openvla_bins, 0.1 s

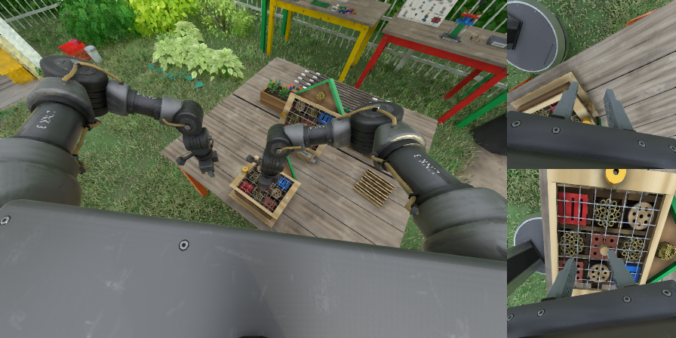R 47 61 744, -9 43 90, 32 -84 43, 48. L -182 4 732, 1 48 88, -21 -86 47, 41. Base. Camera 847, 0 -48 -88

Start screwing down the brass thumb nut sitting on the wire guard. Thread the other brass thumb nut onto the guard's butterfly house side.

141 143 125 128 127 123 112 144 125 135 128 123 118 94 128 128 128
